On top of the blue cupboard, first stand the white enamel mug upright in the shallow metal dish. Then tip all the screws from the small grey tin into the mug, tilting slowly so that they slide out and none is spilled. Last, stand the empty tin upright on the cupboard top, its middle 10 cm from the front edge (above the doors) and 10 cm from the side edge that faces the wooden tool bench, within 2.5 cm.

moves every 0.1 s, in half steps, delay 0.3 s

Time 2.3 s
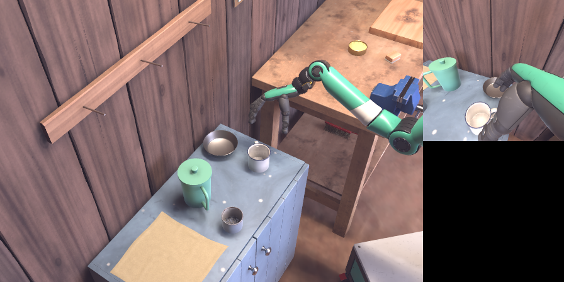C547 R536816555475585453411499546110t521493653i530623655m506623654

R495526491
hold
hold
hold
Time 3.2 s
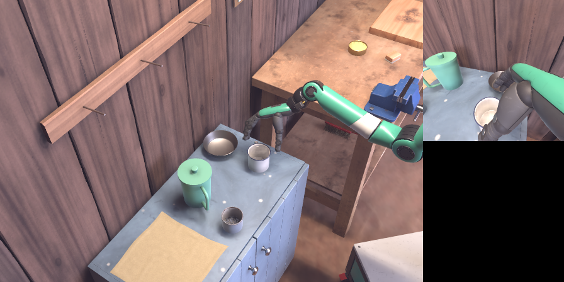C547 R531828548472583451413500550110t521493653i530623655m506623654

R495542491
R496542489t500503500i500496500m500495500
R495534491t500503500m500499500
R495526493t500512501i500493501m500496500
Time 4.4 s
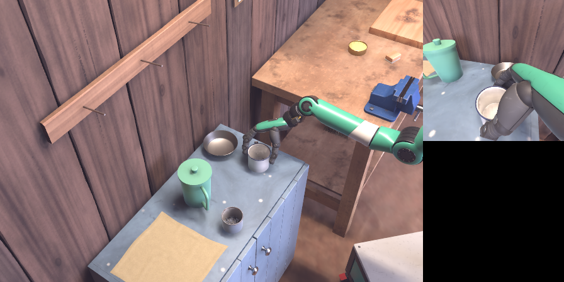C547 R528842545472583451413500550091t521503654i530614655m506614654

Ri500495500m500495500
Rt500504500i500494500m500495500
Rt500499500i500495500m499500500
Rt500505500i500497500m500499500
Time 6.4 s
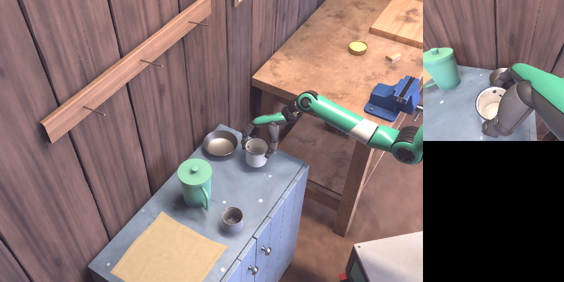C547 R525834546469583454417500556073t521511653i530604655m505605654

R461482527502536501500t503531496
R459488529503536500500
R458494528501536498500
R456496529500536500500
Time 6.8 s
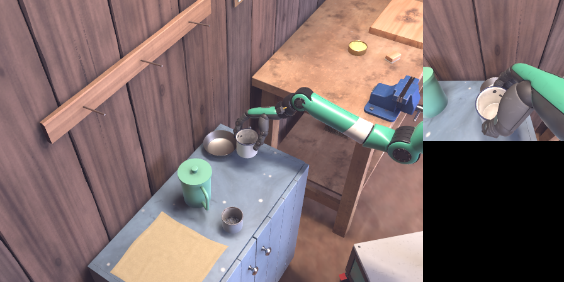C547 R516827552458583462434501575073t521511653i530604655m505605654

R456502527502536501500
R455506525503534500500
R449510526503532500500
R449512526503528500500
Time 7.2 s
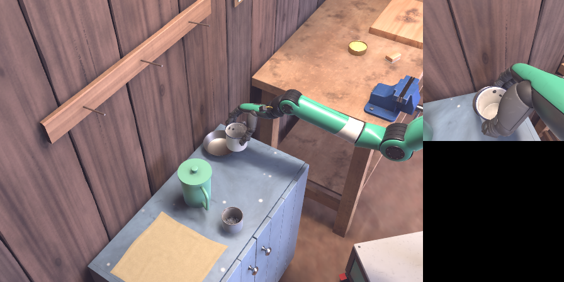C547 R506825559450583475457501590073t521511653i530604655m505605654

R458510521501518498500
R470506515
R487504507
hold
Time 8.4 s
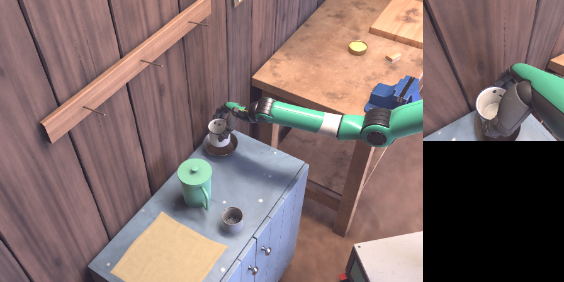C547 R491829567445583490483500598073t521511653i530604655m505605654

R503526500
R502540501
R499548502
R499542502
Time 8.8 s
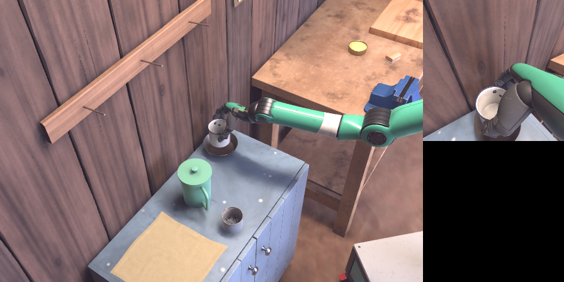C547 R491830567445583490483500598073t523511653i530603654m505605654

R500528500
R501512498
hold
Rt501531496i499480498m501489499
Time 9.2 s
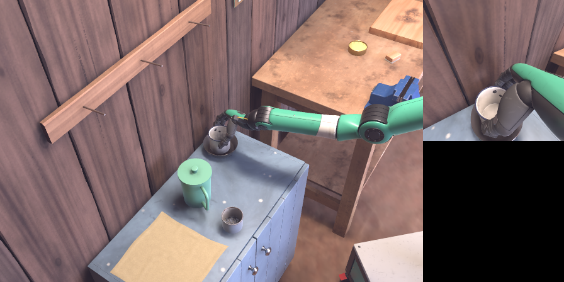C547 R491840568445583490483500598073t523511653i530603654m505605654

hold
R500500500t501524498i499485499m501492499
Rt500508500i500495500m500497500
Rt500499500i500501500m499500500
Rt500499500i500501500m500501500
Rt501499500i500502500m500502500
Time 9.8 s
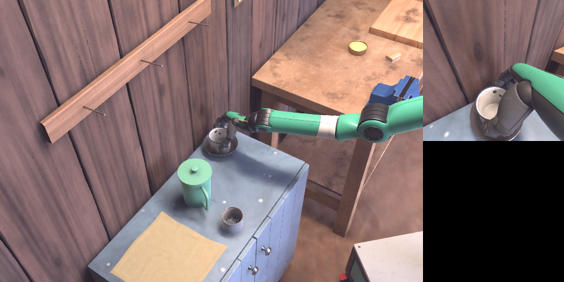C547 R491841567445583490483500598074t522510653i530604654m506605655

Rt501499500i500502500m500503500
Rt500496500i500506500m500506500
Rt499492500i500509500m500508500
Rt499494500i500507500m501505500
Rt499497500
hold
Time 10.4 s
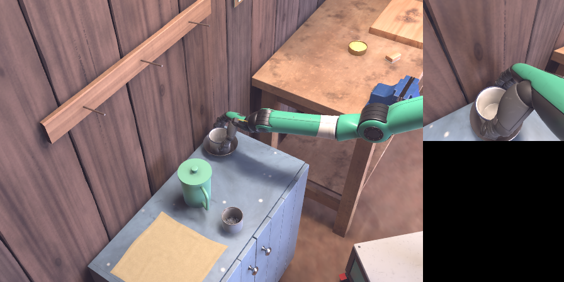C547 R491841567445583490483500598085t523505653i530610655m505611655

hold
R504486501t500495500i500505500m500506500
R509470502
R513452503i500504500
R518436499
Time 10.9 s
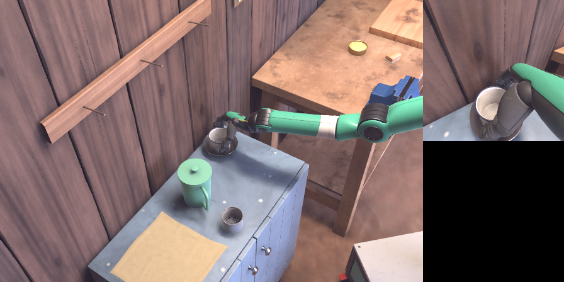C547 R491841567445583490483500598094t522500653i530615655m506615655

R523430487498498503500
R523438475498498506500
R519456454498498509500
R515476433497496510500
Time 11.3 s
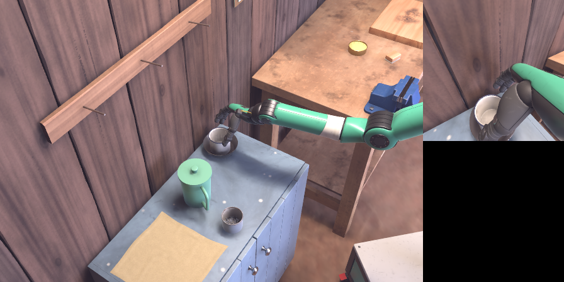C547 R495829567445583490483500598104t522495653i530620655m506620655

R513496416496494515500
R513510406494494521500
R514520402493492522500
R514524402494492521500
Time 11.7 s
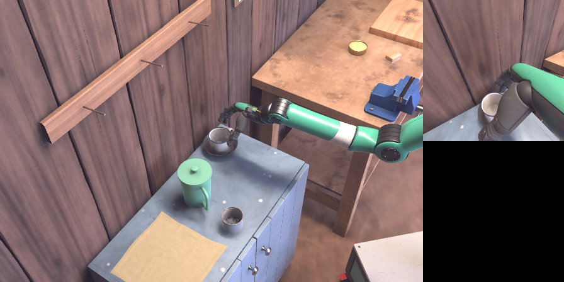C547 R499820556439578487481501598104t522495653i530620655m506620655

R517524404494494521500
R520522404494494521500
R521520405493492522500
R523518403493492522500
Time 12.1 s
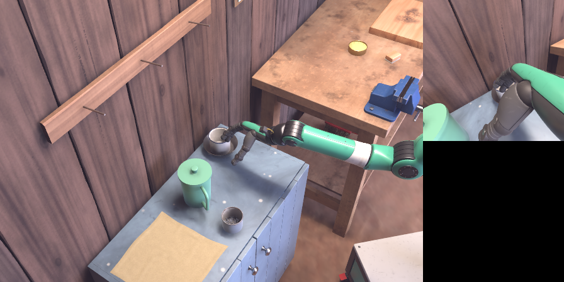C547 R502824534428567481476501597104t522495653i530620655m506620655

R524518405495494522500
R526516406495494522500
R526516406494492521500
R526516406495494516500
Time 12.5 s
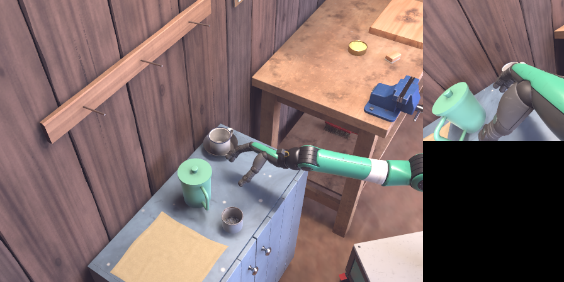C547 R507827512420554475471501596104t522495653i530620655m506620655

R521520415496496512500
R514522427497496508500
R508520448
R504514465499498502500
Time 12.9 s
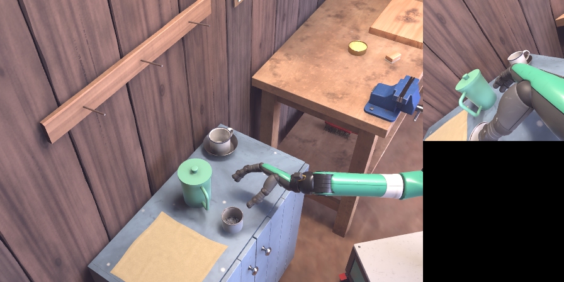C547 R512830492414542470467500594104t522495653i530620655m506620655

R501508483
hold
hold
hold
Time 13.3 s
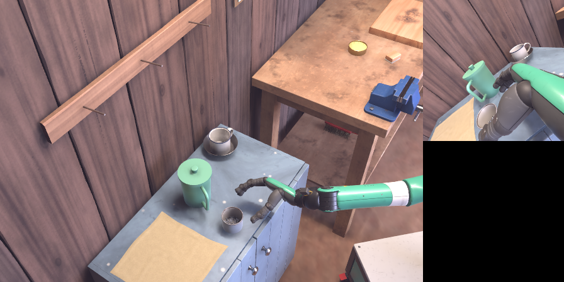C547 R514834481413539469466500594104t522495653i530620655m506620655

R494506498t500505500i500496500m500496500
R485516496t500506501i500496501m500498500
R473528492t500501500i500499500
R466538488t499503500i500496500m500495500
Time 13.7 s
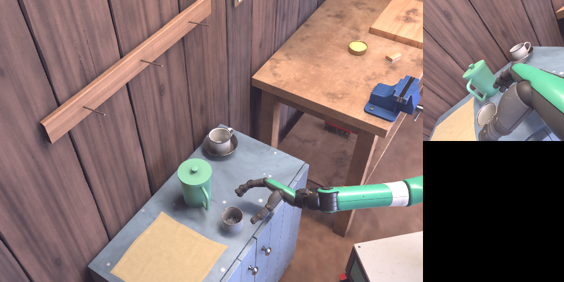C547 R514834481414539468466500594104t522496653i530620655m506620655

R461544485i500497500
R463544486i500496500m500495500
R470536489t500503500i500497500m500496500
R481524492i500497500
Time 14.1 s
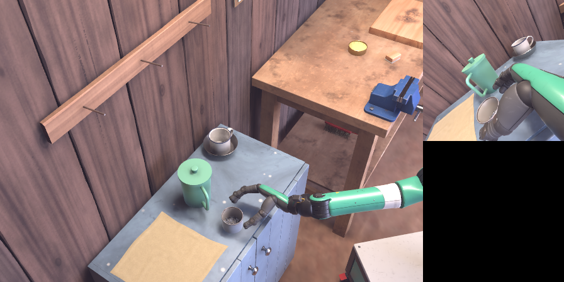C547 R507841479413539468466500594094t521501654i530615655m506615655

R490512497t500502500
Rt500502500m500499500
Rt500510500i500493500m500496499
Rt500498500i500501500m499500500
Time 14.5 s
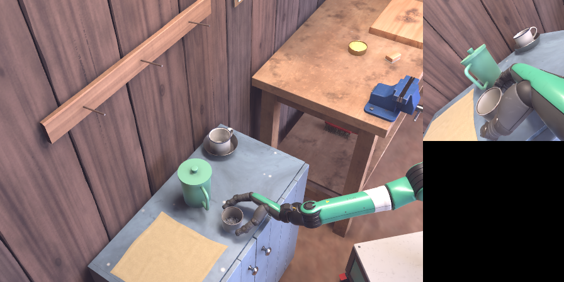C547 R502848476413539468466500594086t521504654i530611655m506610655

Rt500505500i500496500m500496500
Rt500501499m500495500
Rt500502499i500497499m500495500
Rt500503499i500497499m500495500
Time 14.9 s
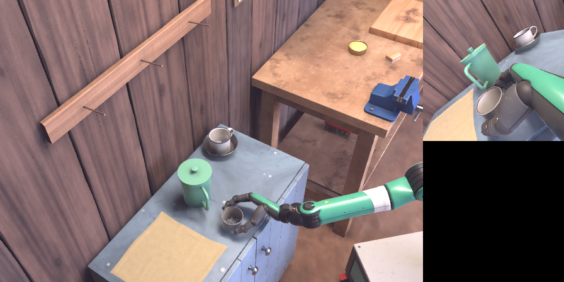C547 R501848477414539468466500594081t521508654i530609655m506609654

Rt500505500i500496500m500495500
Rt500505500i500495500m500495500
Rt500500501i500495500m500501500
Rt500506500i500497500m500498500
Rt501518499i500491500m500495499
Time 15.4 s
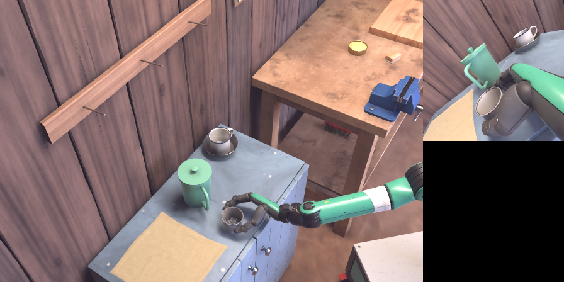C547 R501848477414539468466500594069t521512653i530603654m506602654

Rt502529496i500484498m500491498
Rt502531495i500481498m500490498
Rt502531495i500480497m500488498
hold
hold
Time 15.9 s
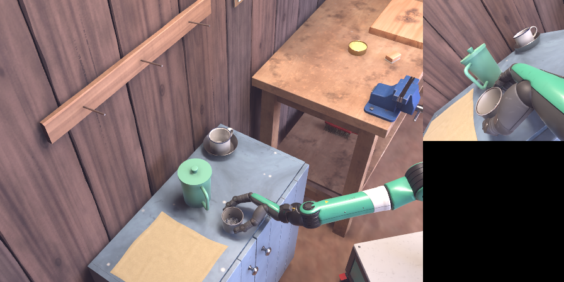C547 R501848477414539468466500594065t521515653i530600654m506601654

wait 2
R500486500
R502472501
R501452511
R502436527
R500430548500498500500
R502436565
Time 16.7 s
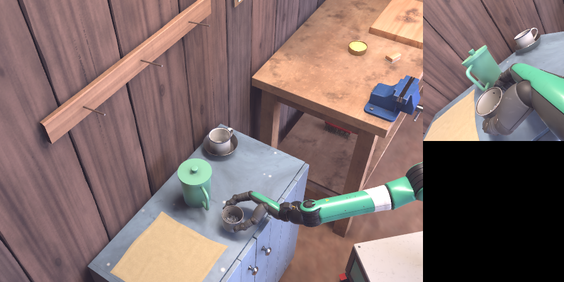C547 R502845477414539468466500594065t521515653i530600654m506601654

R502442575500496500500
R501448580502494501500
R498452583502494501500
R499454586500494500500
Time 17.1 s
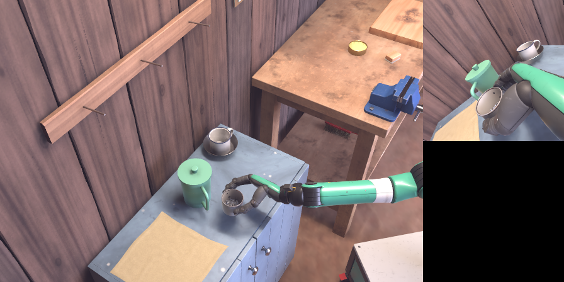C547 R502831487414539468465500594065t521515653i530600654m506601654

R498456587500492500500
R499462588504492498500
R498466587509494492500
R496468586516494487500
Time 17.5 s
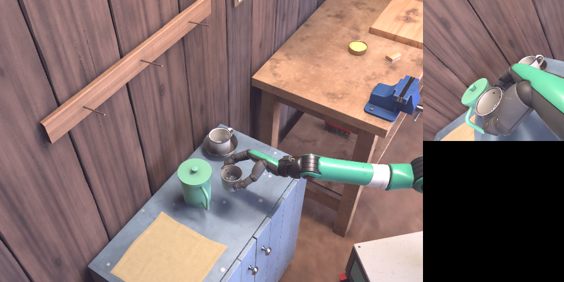C547 R502820505416539464461500592065t521515653i530600654m506601654

R497474579521494483500
R497480574523496480500
R496484570523496480500
R496488573525496479500
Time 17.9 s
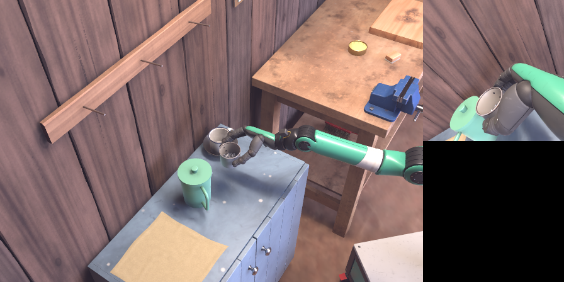C547 R501813524420546462455497589065t521515653i530600654m506601654

R496494573525496479500
R496498570525494481500
R497504572525494481500
R497506572525496481500
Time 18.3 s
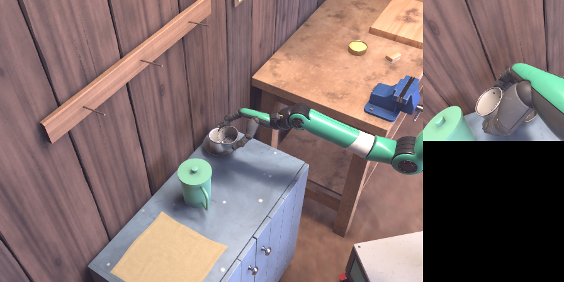C547 R501811541430564469451488586065t521515653i530600654m506601654

R497508572525496481500
R497512569525496481500
R499516573522498485500
R500518571517500488500
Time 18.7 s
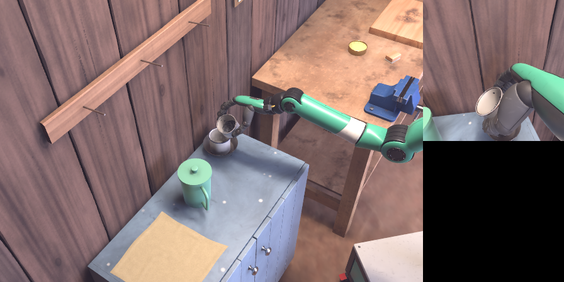C547 R500812557442579479445480581065t521515653i530600654m506601654

R500516558511500493500
R502512540
R501506518
hold
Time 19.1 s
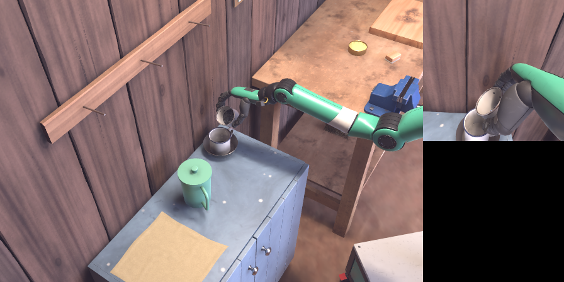C547 R500816574452587491440475576065t521515653i530600654m506601654

hold
R500498500
hold
hold
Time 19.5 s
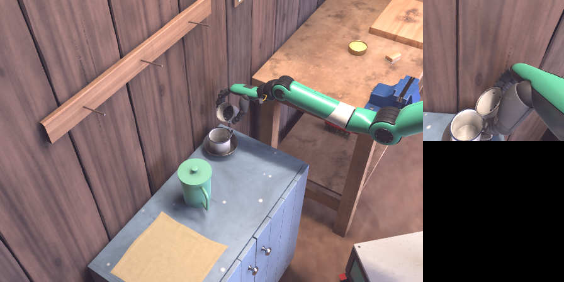C547 R500818579453588493439474575065t521515653i530600654m506601654

hold
R500498500501500498500
R498502499505498497500
R495506496509494495500
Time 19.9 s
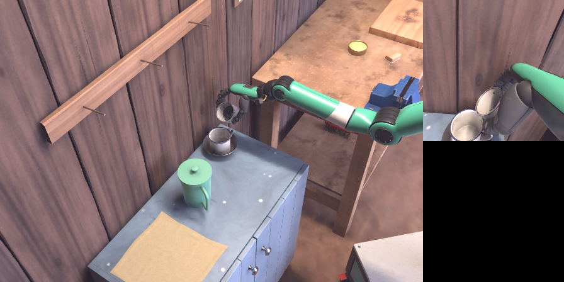C547 R500818579453588493440474575065t521515653i530600654m506601654

R494508495516492490500
R491510495520492488500
R489512491521492486500
R490510490522490485500
